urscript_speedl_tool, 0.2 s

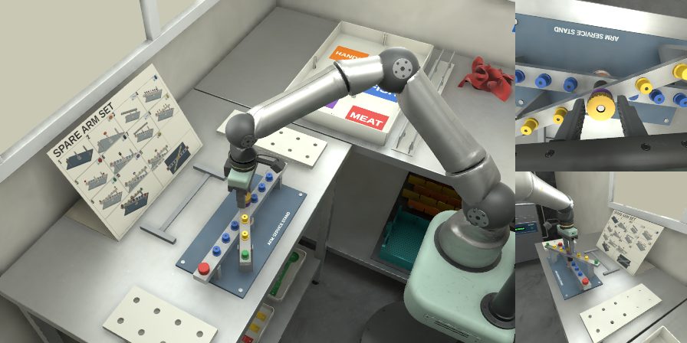R -30 959 811, 0 100 0, -26 0 -97, 41. Camera 1089, 0 73 68, 100 0 0

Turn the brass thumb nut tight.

speedl(in_tool([0.000, 0.001, 0.004, 0.01, 0.00, -0.02]), a=5)
rq_move(193)
